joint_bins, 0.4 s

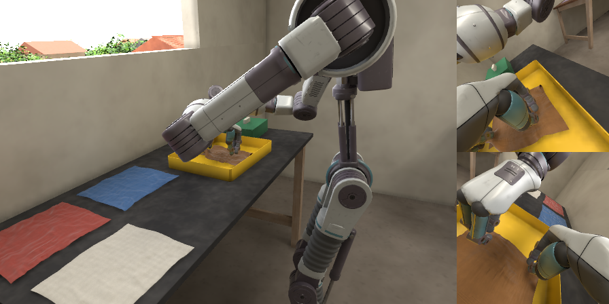R joints 19 42 -9 96 77 -83 -63, 557 -346 65, -1 1 -100, 26 97 0, 0, tips 21 51 153, 31 65 155, 6 63 154. L joints 60 9 -86 94 71 -57 -29, 417 -290 60, 0 -1 -100, 29 96 -1, 3, tips 21 -46 153, 30 -70 155, 5 -69 154. Torso joints 569. Base. Camera 22 1040 565, 28 -90 -35, -96 -29 -3

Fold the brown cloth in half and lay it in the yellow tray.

128 128 128 128 128 128 128 0 128 128 128 128 128 128 128 128 128 126 131 129 127 134 130 117 25 128 131 129 127 124 128 128 123 128 128 128 128 128
